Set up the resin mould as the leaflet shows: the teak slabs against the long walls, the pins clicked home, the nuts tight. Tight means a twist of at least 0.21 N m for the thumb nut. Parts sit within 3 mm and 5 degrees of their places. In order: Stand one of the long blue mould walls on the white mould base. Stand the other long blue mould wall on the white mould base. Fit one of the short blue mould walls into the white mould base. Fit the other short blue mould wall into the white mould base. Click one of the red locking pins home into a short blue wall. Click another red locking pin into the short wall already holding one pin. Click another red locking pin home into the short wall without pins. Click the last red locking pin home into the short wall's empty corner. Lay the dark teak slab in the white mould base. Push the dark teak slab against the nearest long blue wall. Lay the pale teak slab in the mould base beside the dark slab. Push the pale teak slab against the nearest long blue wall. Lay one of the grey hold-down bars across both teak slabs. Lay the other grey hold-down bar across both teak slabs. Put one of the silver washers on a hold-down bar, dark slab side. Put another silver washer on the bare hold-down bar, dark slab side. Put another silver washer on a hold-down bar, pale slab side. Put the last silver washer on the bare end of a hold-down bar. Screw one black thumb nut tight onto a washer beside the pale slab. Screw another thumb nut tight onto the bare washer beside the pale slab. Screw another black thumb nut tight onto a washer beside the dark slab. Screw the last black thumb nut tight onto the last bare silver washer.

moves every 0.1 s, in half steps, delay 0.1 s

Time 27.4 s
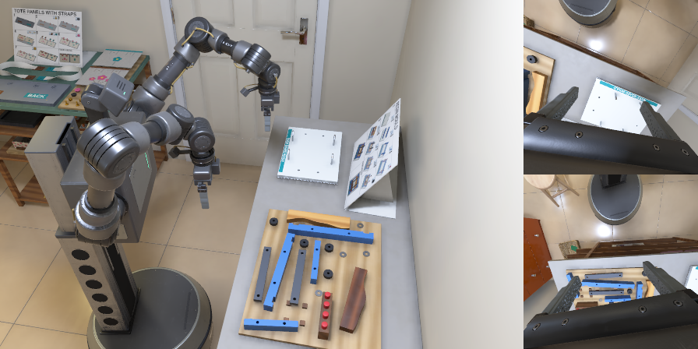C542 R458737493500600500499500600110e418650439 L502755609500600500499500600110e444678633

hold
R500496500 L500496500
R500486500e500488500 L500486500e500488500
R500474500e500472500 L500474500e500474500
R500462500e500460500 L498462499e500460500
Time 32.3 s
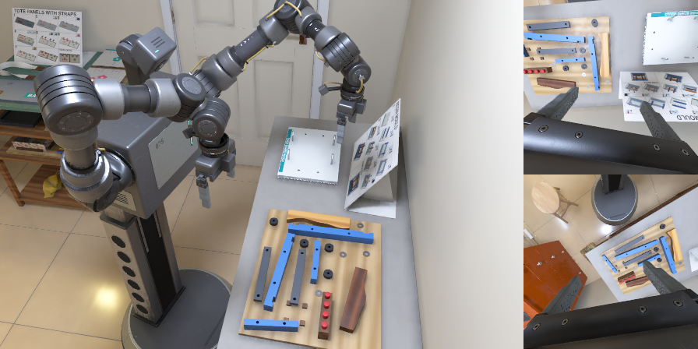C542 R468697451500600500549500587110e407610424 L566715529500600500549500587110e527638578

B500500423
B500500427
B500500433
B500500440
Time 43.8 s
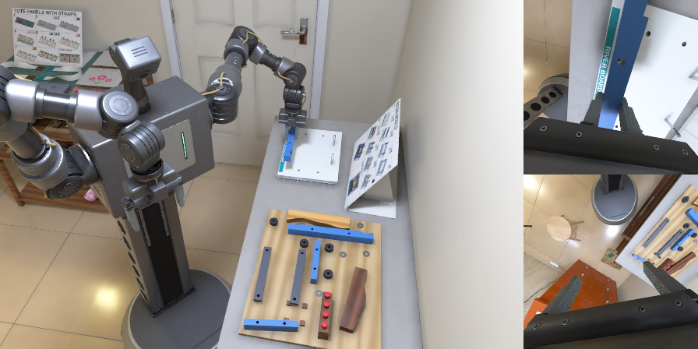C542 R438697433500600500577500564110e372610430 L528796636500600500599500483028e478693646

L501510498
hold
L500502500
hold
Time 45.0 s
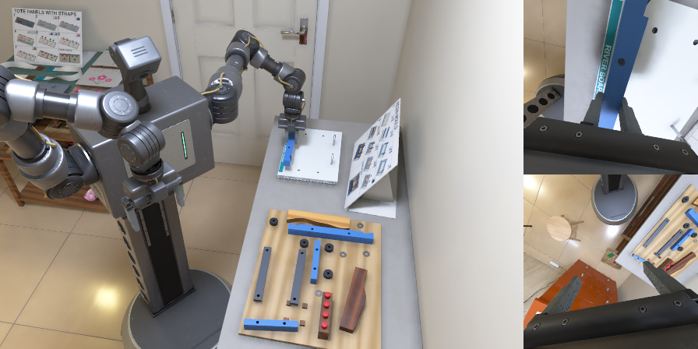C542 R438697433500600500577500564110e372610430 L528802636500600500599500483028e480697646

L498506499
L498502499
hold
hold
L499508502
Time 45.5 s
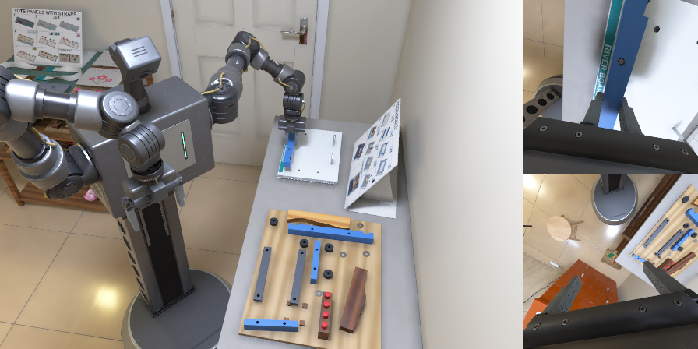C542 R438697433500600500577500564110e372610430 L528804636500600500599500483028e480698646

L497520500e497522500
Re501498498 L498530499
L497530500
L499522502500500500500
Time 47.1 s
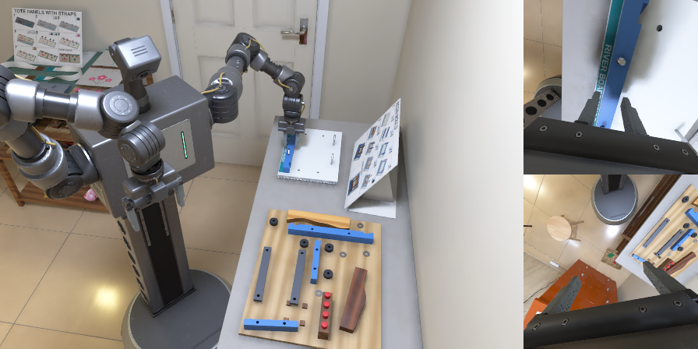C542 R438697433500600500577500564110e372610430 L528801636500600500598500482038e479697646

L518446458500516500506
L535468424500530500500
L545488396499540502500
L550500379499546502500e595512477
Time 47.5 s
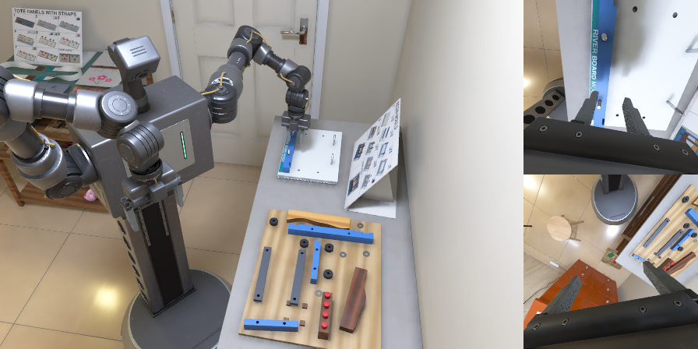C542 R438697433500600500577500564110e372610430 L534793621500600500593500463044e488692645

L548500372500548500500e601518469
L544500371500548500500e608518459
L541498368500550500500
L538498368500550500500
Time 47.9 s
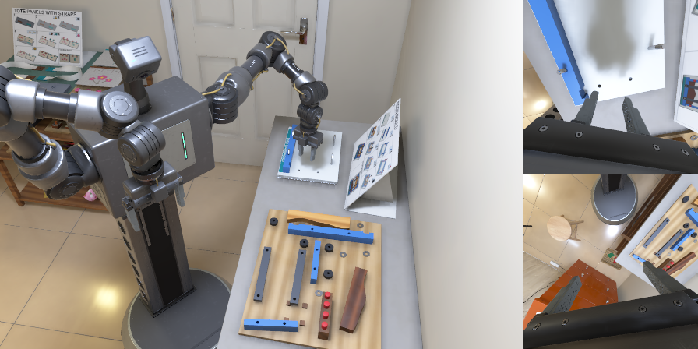C542 R438697433500600500577500564110e371611430 L544794594500600500574500433044e511695636

L535500369500550500500
L532500366499550502500
L529500363499550502500
L525500365500548500500
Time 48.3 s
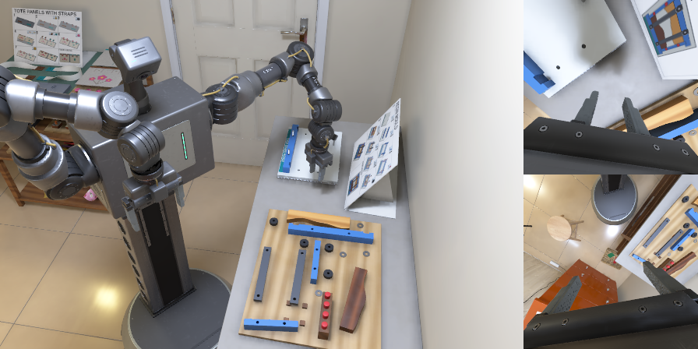C542 R438697433500600500577500564110e371611430 L551794567500600500546500411044e535698618

L522498365498548499500
L518498364498550499500e581508380
L516502363500550500500
L515512367500546500500
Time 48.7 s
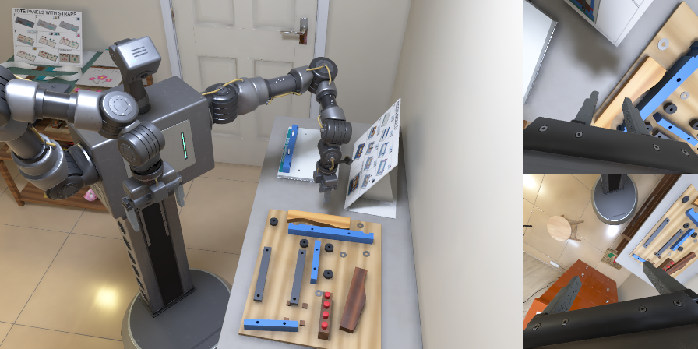C542 R438697433500600500577500564110e372610430 L555794538500600500511500401044e552700593

L509526378500544500500
L505536403498534499500
L503542436498524499500
L501532469
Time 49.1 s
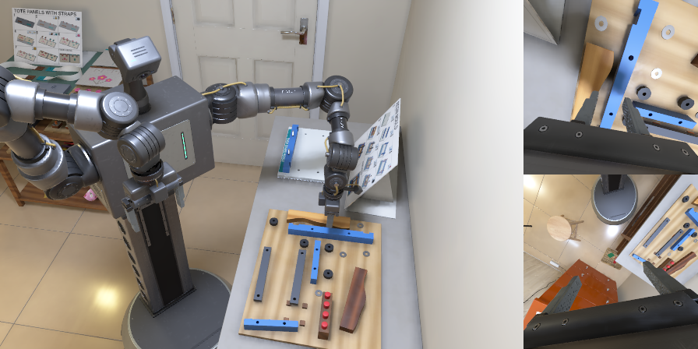C542 R438697433500600500577500564110e372610430 L557801517500600500486500401044e559704571

L499514492
hold
L499500502500500500500
L500500500
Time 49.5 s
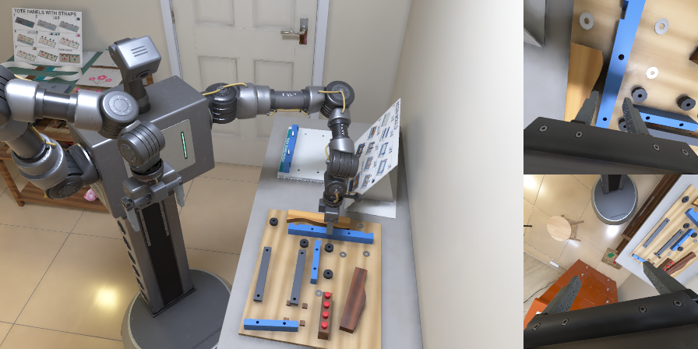C542 R438697433500600500577500564110e372610430 L557803516500600500484500401044e559706569

hold
L500502500500500500494
L500516503
L500532503
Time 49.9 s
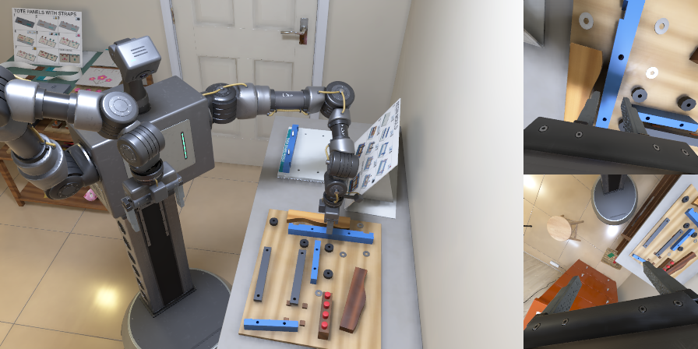C542 R438697433500600500577500564110e372610430 L557804516500600500484500401038e559706569

L502540501
L501540498e501514487
L500528500
L500516500
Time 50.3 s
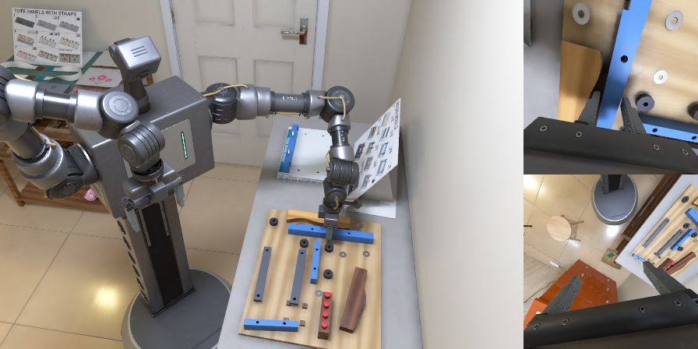C542 R438697433500600500577500564110e372610430 L557812516500600500484500401038e559709567

hold
hold
hold
L500500500500500500478
hold
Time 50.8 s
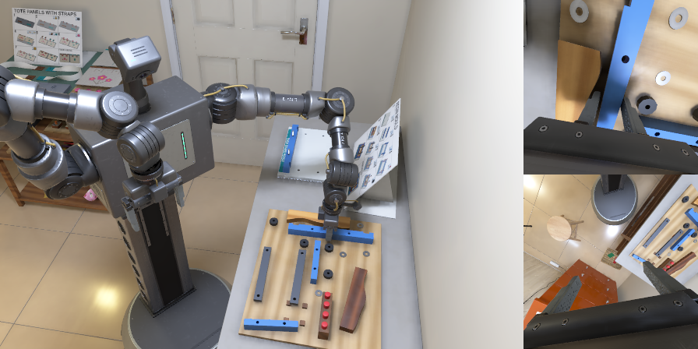C542 R438697433500600500577500564110e372610430 L557812516500600500484500401038e559710567

hold
hold
L498492499
L498480499
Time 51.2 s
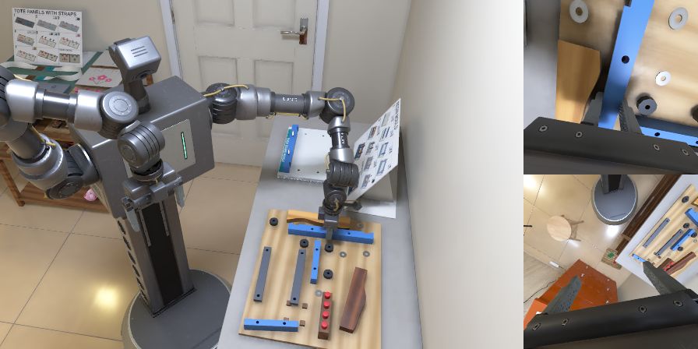C542 R438697433500600500577500564110e372610430 L557813516500600500484500401028e559710567

L500456500
L499432502
L500418500
L500420500
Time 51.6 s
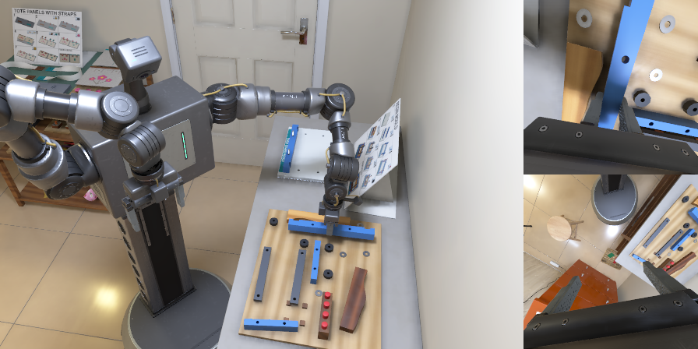C542 R439697433500600500577500564110e372610430 L557802516500600500484500401028e559704570

L498440499
L500466500
L500486500
hold
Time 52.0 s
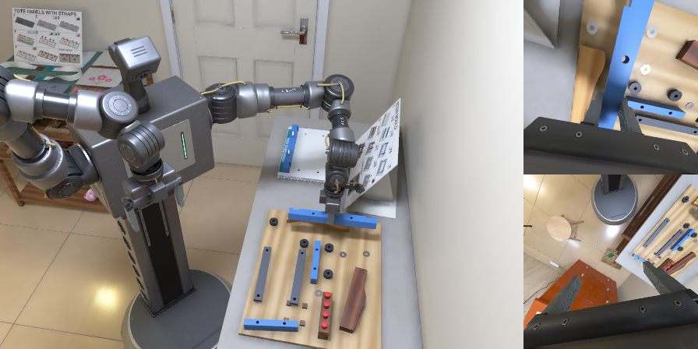C542 R438697433500600500577500564110e372610430 L557792516500600500484500401028e559701572

hold
hold
hold
L492494515500492500500
L484488537500482500500
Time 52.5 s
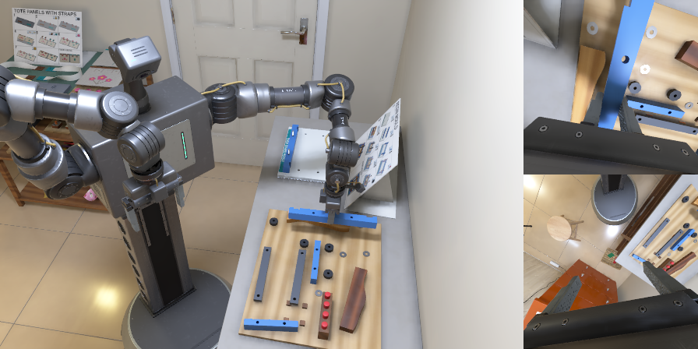C542 R438697433500600500577500564110e372610430 L557791517500600500486500401028e559701573

L474480570500464500500
L463476600500450500500
L461474620500438500500
L466474630500432500500
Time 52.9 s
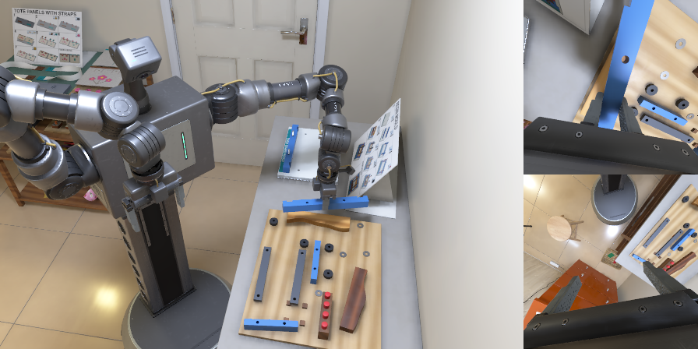C542 R438697433500600500577500564110e372610430 L549786539500600500526500404028e552699592

L476478631499430502500
L484484627499430502500
L494488622502430501500
Re501500498 L504492623502430501500e410474591
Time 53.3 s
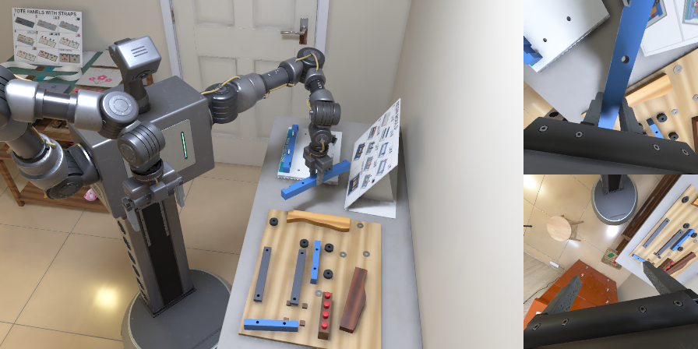C542 R438697433500600500577500564110e372610430 L546784562500600499565500424028e534697619

L515496625502430501500e414452574
L527498624501432498500e422450559
L538502618501438498500
L546508615501446498500
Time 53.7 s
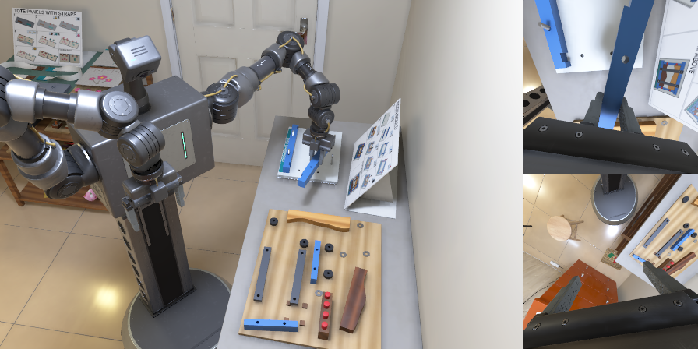C542 R438697433500600500577500564110e372610429 L551784588500600499593500464028e518689632

L556514615501464498500
L567520615501480498500
L576526611501490498500e516510490
L579532601e533520481
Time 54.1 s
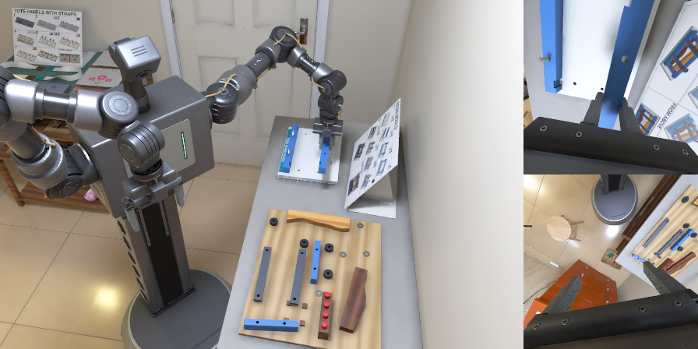C542 R438697433500600500577500564110e372610429 L565788612500600499599500483028e516688633

L572530582
L558522561
L535508533
L515502513
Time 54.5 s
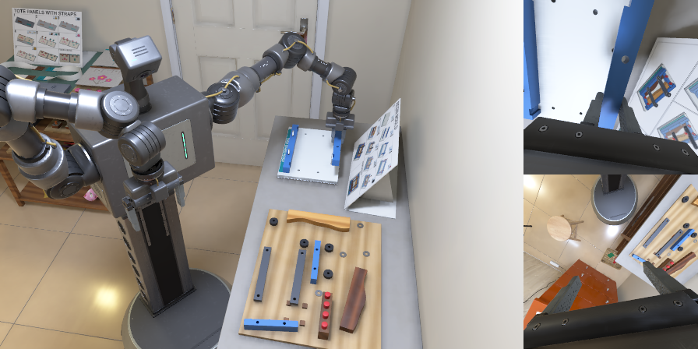C542 R439697433500600500577500564110e372610430 L577793626500600500599500483028e523691628

hold
hold
hold
hold
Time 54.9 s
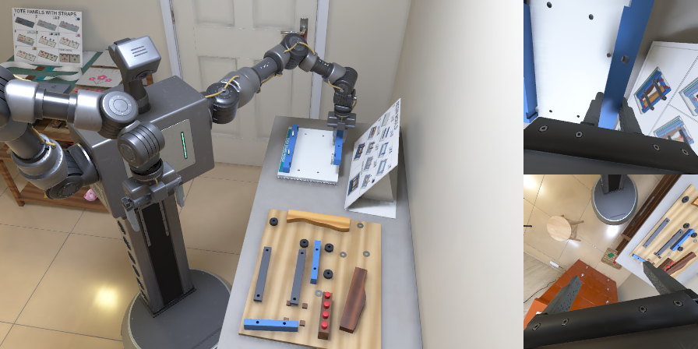C542 R438697433500600500577500564110e372610430 L577793627500600500599500483028e524691628

L493502499
L483506501
L473508503
L472508505
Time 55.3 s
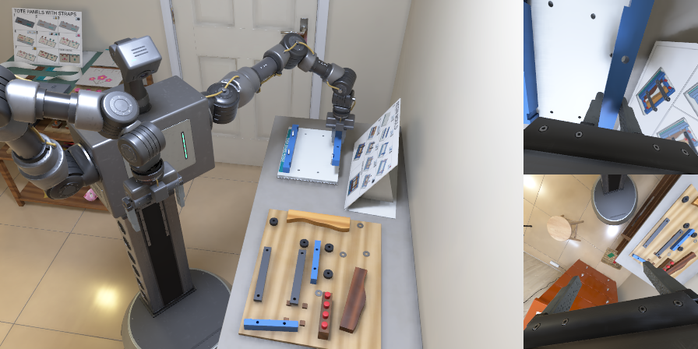C542 R438697433500600500577500564110e372610430 L574795627500600500599500483028e522691629

L482508503
L492508501
L498508499
L500508500
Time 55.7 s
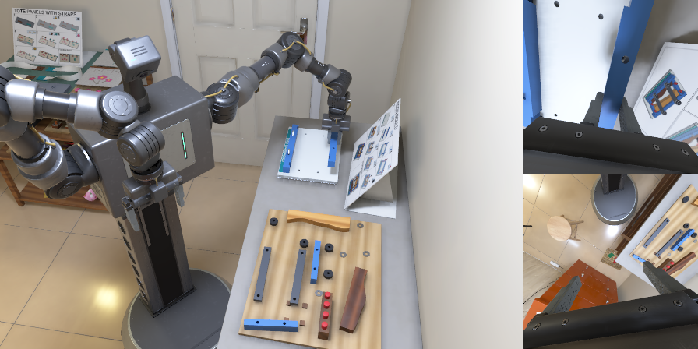C542 R438697433500600500577500564110e372610430 L572797627500600500599500483028e521691630

L500506500
L500502500
hold
L500498500500500500500
hold
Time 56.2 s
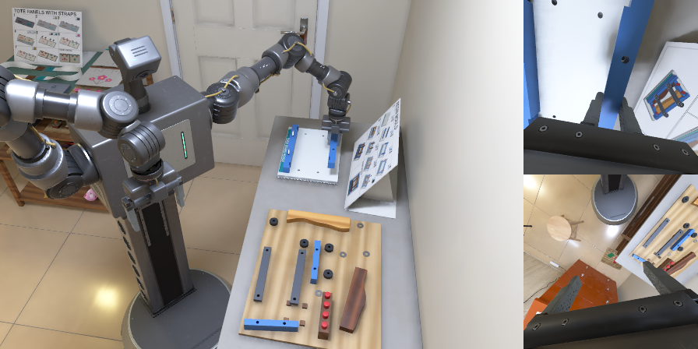C542 R438697433500600500577500564110e372610430 L572798627500600500598500483028e522692629

hold
L500506500
L500514500
L498518499
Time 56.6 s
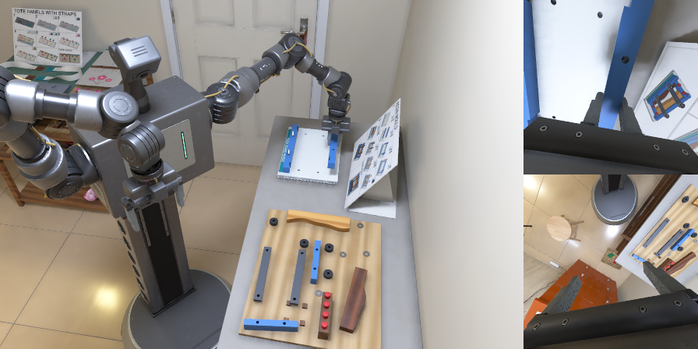C542 R438697433500600500577500564110e372610430 L572799627500600500598500483028e522692629

L498518499
L500514500
L500510500
L498506499
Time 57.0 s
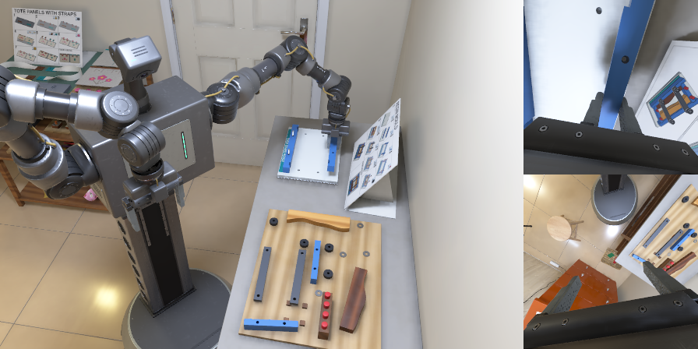C542 R438697433500600500577500564110e372610429 L572802627500600499598500483028e523693628

hold
L500504500
hold
hold
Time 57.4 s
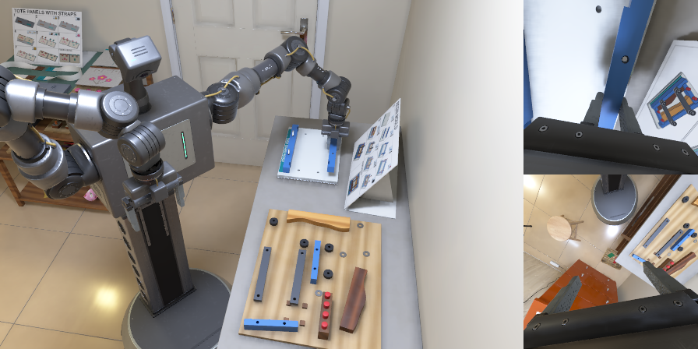C542 R439697433500600500577500564110e372610429 L572804627500600500598500483028e524694628

hold
L500508500
L500520500
L501530498
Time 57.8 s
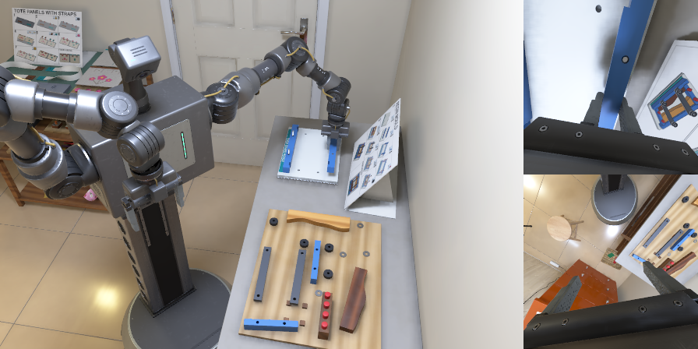C542 R438697433500600500577500564110e372610430 L572806627500600500598500483028e525695627

L501532498
L501522498
L501512498500500500510
hold
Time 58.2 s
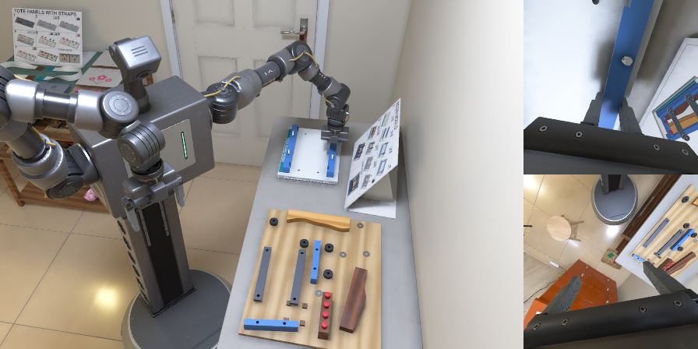C542 R438697433500600500577500564110e372610430 L572811627500600500598500482028e528696625

hold
hold
L499498502
L499486502
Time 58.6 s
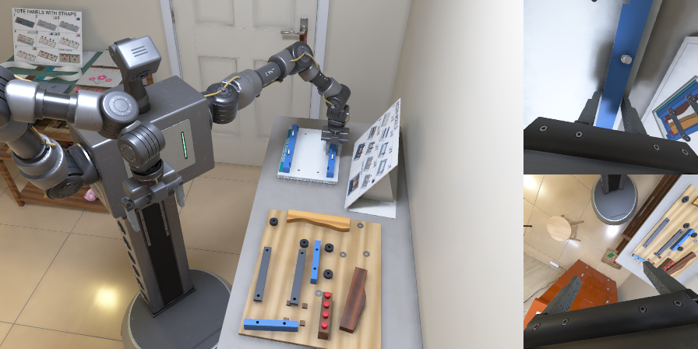C542 R438697433500600500577500564110e372610429 L572811627500600500598500482038e528697625

L498472499e483496514
L498450499
L500430494
L493430481
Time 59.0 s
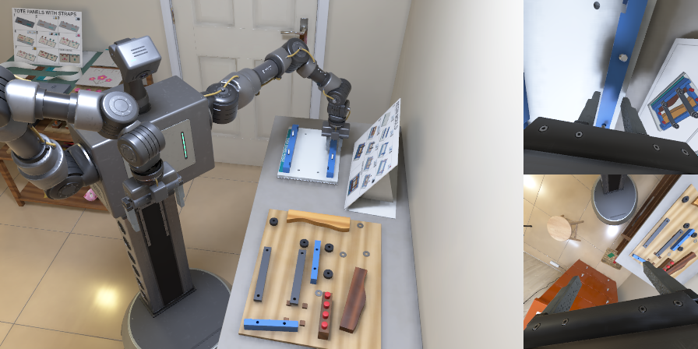C542 R438697433500600500577500564110e372610430 L572801627500600500598500483038e523694629

L489446455500500500503
L482470420
L478488391
L476496373
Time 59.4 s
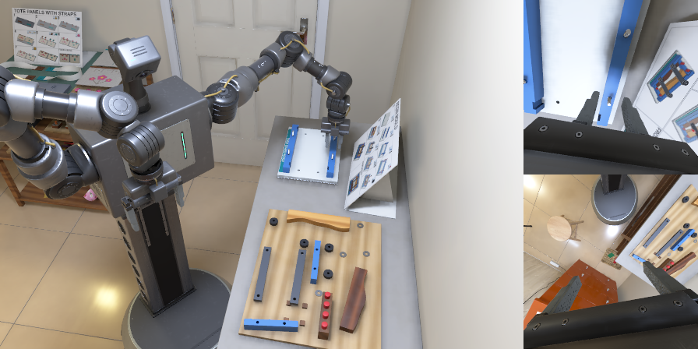C542 R438697433500600500577500564110e372610430 L569794612500600500598500483041e521691630

L472500364e532518475
L470500365e540522469
L468500366
L471498363
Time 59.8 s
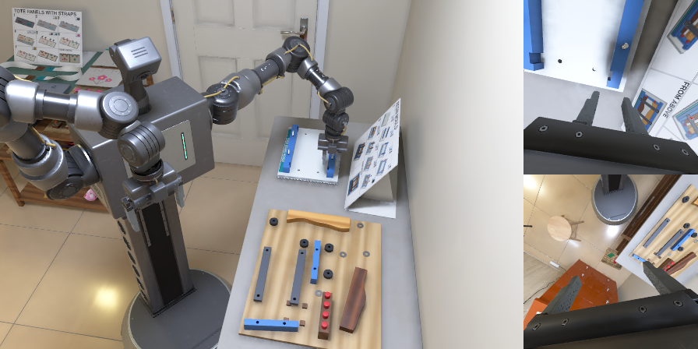C542 R438697433500600500577500564110e372610430 L563793583501600500598499483041e529694624

L471500366
L471500366
L471500366
L471500363
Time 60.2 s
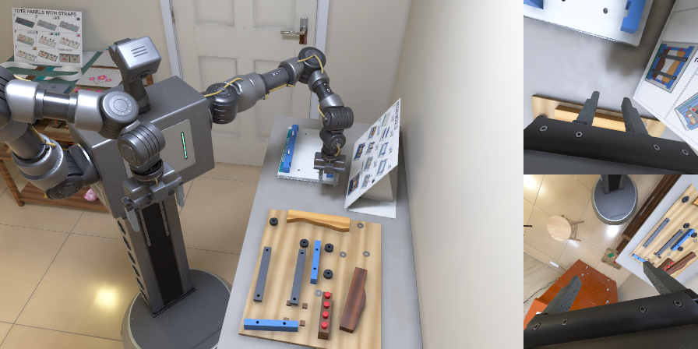C542 R438697433500600500577500564110e372610430 L557793555500600500598500483041e543699608

L471500363
L469500362e562518374
L471500366
L472498364500498500500e544502358
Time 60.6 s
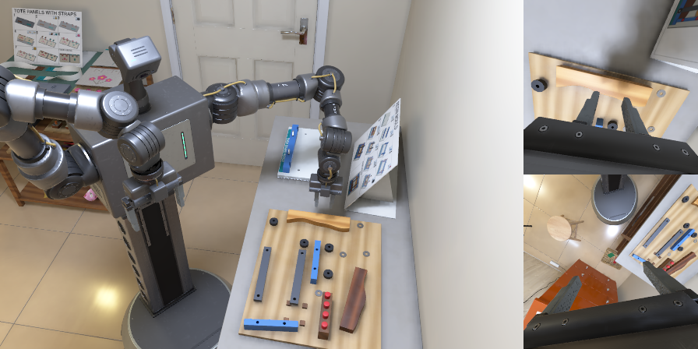C542 R438697433500600500577500564110e372610430 L552793527500600500598500483041e556703583

L470500365e534490352
L472502364e521490348
L472510372e507502358
L475530388e498516381
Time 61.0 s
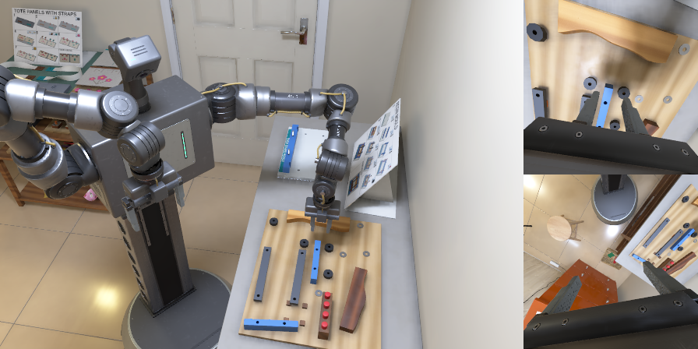C542 R438697433500600500577500564110e372610429 L546795499500600500599500484041e561703552

L480542411e491528404
L488540447
L494528476
L500514494
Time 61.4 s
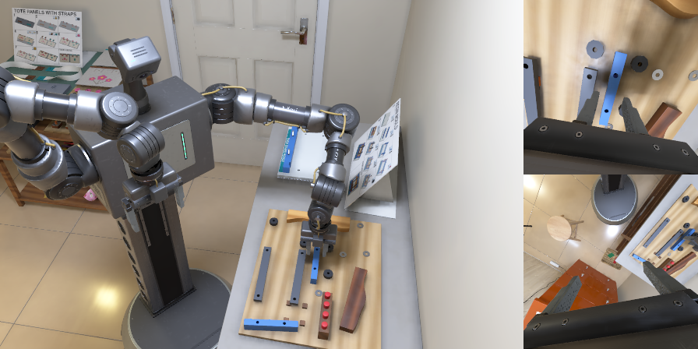C542 R438697433500600500577500564110e372610430 L543802485500600500599500484041e560707537

L498504499
hold
hold
L500516500500500500493
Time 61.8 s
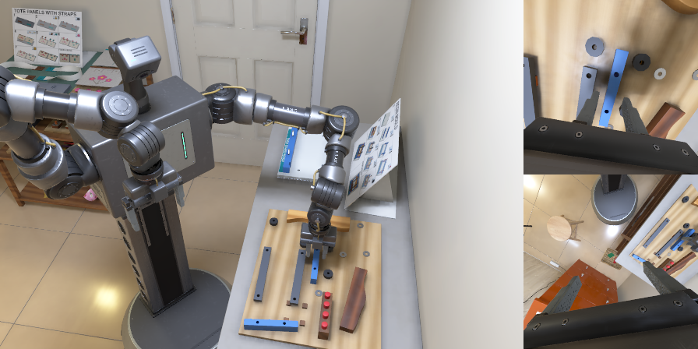C542 R438697433500600500577500564110e372610430 L543803485500600500599500483041e559708537

L502532501
L502542501
L500540500
L500528500
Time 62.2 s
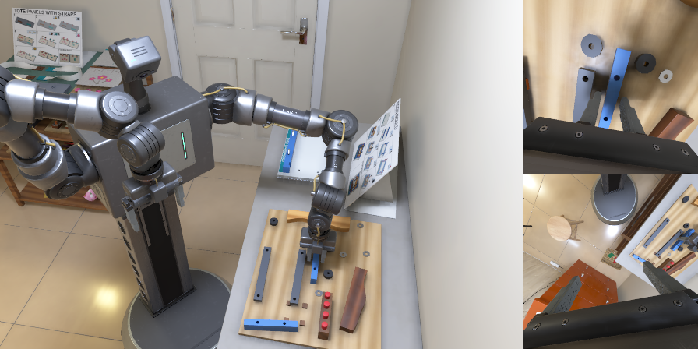C542 R438697433500600500577500564110e372610430 L543810485500600500599500483034e559713536

L499516502
L500506500
hold
hold
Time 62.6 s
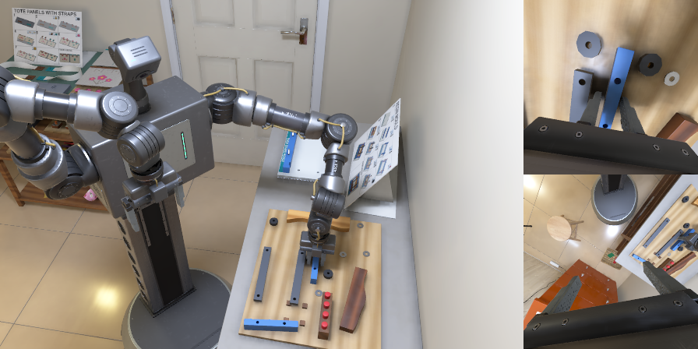C542 R438697433500600500577500564110e372610430 L543812485500600500599500483034e558714536

L500500500500500500475
hold
hold
hold
L499496502
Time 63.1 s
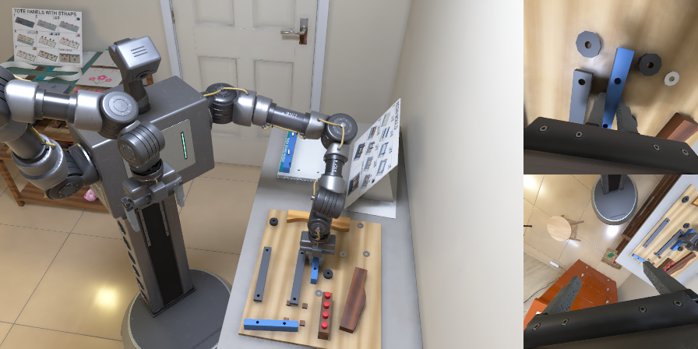C542 R438697433500600500577500564110e372610430 L543812485500600500599500483020e558714536

L499486502
L500470500
L501446498
L500424500e508454507
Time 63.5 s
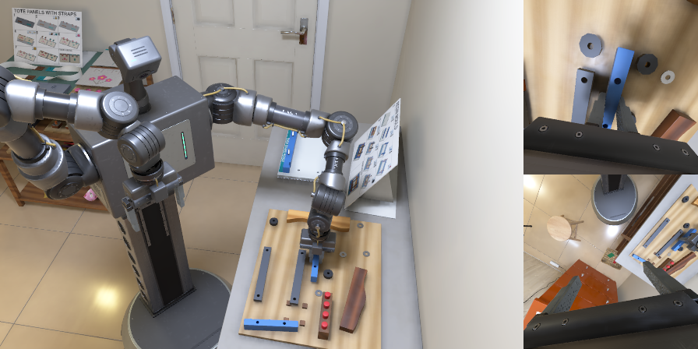C542 R438697433500600500577500564110e372610430 L543804485500600500599500484019e559711537

L500420500e507442504
L498430499e504438495
Re500498503 L500454500e503456497
L500478500e501478496
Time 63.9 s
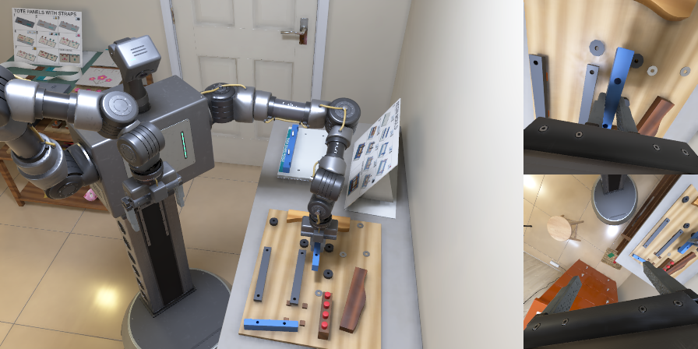C542 R438697433500600500577500564110e372609429 L543792485500600500599500483019e560699538

L499494502
hold
hold
hold
L502500515500494500500
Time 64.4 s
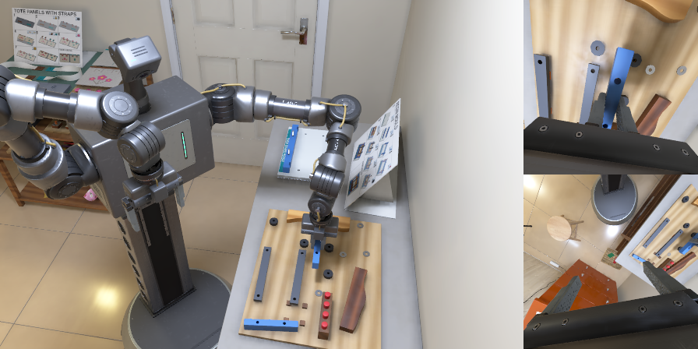C542 R438697433500600500577500564110e372610430 L543791485500600500599500483019e560698538

L508500536500486500500
L515500571500474500500
L520500602500462500500
L523500626500452500500
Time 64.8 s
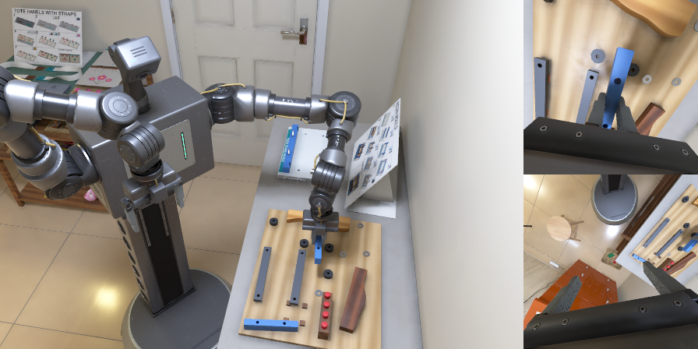C542 R438697433500600500577500564110e372610430 L545792495500600500600500497019e561699552

L520498632500450500500
L516498636500448500500
L513498637500448500500
L509500638502446501500
